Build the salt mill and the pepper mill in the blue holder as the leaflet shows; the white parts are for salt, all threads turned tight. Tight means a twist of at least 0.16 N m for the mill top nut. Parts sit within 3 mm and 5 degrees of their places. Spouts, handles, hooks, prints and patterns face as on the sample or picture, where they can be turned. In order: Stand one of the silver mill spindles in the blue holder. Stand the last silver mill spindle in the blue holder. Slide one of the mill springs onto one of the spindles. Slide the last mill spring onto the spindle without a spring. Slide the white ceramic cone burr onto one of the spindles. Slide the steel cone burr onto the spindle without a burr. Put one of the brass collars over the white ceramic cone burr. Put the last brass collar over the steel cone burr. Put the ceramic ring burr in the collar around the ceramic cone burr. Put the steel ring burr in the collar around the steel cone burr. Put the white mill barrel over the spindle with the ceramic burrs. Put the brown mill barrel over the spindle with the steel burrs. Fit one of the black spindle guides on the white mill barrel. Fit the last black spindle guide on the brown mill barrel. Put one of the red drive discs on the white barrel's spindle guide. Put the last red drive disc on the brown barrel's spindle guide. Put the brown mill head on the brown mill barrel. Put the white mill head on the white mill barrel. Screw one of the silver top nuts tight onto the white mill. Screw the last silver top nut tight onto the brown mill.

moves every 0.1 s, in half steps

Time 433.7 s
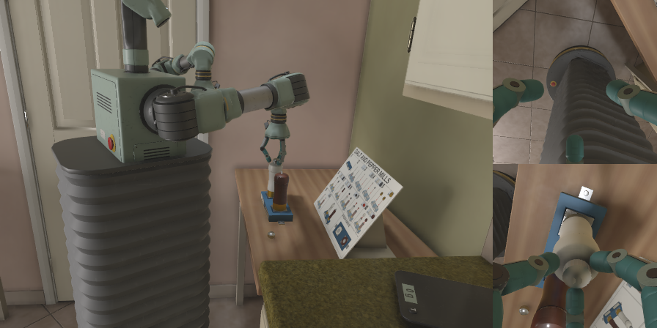C519 R535610576500600500600500500033t500476646i522512647m478513647e535535507 L464575583501600500600499500065t500540646i535480646m465480646e415535629

R499498496500362500500
R499498496501362502500
R499498496501378502500
R499498496500418500500
hold
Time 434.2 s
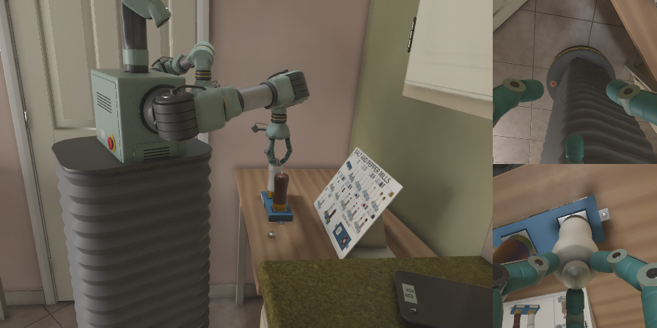C519 R535610576500600500567500574033t500476646i522512647m478513647e535533507 L464575583501600500600499500065t500540646i535480646m465480646e415535629

hold
hold
hold
Rt500501501i498499500m503498500
Rt500504501i495498500m505497500
Rt500504500
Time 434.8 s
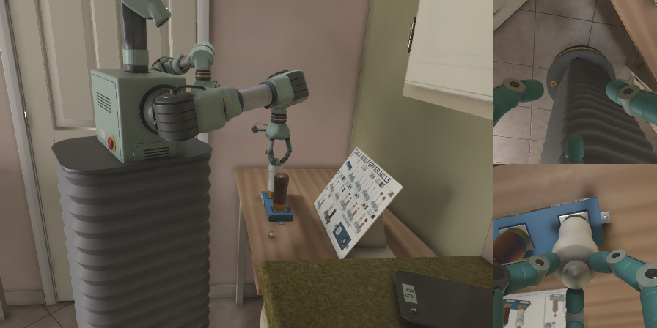C519 R535610576500600500559500581030t500477647i520511647m480512647e535533507 L464575583501600500600499500065t500540646i535480646m465480646e415536629

Rt500506500i495498500m505497500
Rt500506500i496497500m505497500
Rt500505500i499500500m501499499
Rt500501500i498499500m503498499
Rt500508496i488493494m513492493
Rt500517490i477487485m525486485
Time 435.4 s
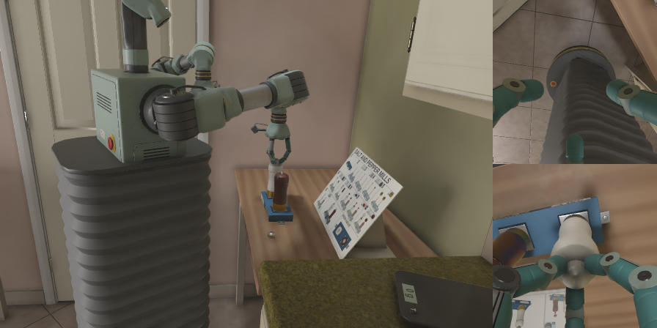C519 R535610576500600500559500581019t500484647i516509647m484509647e535533507 L464575583501600500600499500065t500540646i535480646m465480646e415536629

Rt500525484i468482476m533481475
Rt500524485i469483477
R498496497500512500500t500523486i470484478
R499494496501528502500
R498494497501560502500
